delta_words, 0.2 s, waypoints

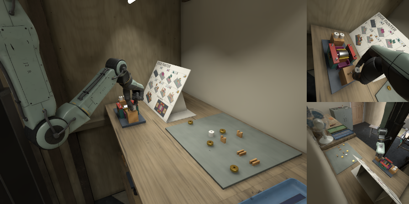R -127 349 847, -1 100 2, 45 -1 89, 7, tips 20 38 148, 21 73 150, 8 54 76, -13 52 68. Base. Camera 1277, -2 37 93, 100 7 0

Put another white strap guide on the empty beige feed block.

R left 1 down 2 close 7t501512497i502490497m500499501r500500500 B500500500
